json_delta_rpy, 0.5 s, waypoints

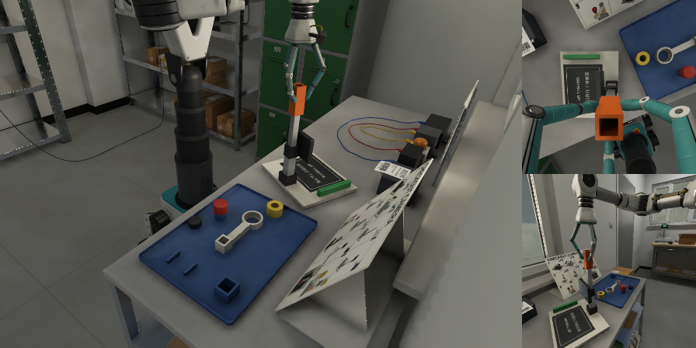R 508 -26 1056, 7 1 -100, -78 -63 -6, 33, tips 0 -22 199, 21 12 199, -19 11 199. Base. Camera 995 -804 1407, -50 65 -56, 77 64 6

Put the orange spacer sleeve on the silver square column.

{"arm": {"position": {"x": 1.2, "y": 0.4, "z": -65.1}, "rotation": {"roll": -1.1, "pitch": 2.5, "yaw": 0.0}, "grip": 0.10, "thumb": {"thumb_x": 0.5, "thumb_y": 9.4, "thumb_z": -2.5}, "index": {"index_x": -13.8, "index_y": -9.1, "index_z": -4.9}, "middle": {"middle_x": 10.3, "middle_y": -6.6, "middle_z": -3.0}}, "base": {"forward": -0.1, "left": -0.1, "turn_left": 0.0}}
